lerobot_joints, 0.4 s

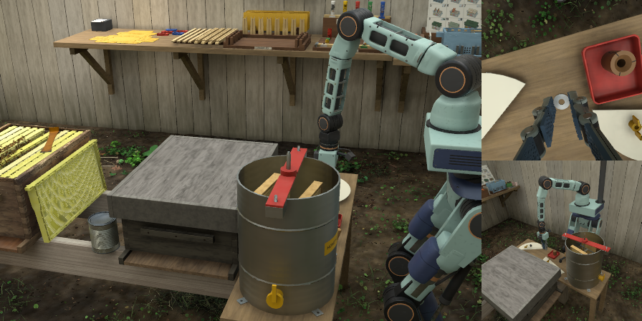R joints 28 67 -1 105 10 8 -38, 404 -209 74, 0 0 -100, 1 100 0, 22. Torso joints 374. Base. Camera 232 1605 1000, 24 -88 -40, -97 -25 -2
{"j1.pos": 28.3, "j2.pos": 67.4, "j3.pos": -1.2, "j4.pos": 104.5, "j5.pos": 9.6, "j6.pos": 8.2, "j7.pos": -37.5, "grip.pos": 16, "t1.pos": 373.9, "forward.pos": 0.0, "left.pos": 0.0, "turn_left.pos": 0.0}

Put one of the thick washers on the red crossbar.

{"j1.pos": 22.3, "j2.pos": 52.1, "j3.pos": -2.8, "j4.pos": 114.7, "j5.pos": 10.5, "j6.pos": 13.8, "j7.pos": -33.6, "grip.pos": 0, "t1.pos": 373.9, "forward.pos": 0.0, "left.pos": -0.2, "turn_left.pos": 0.0}
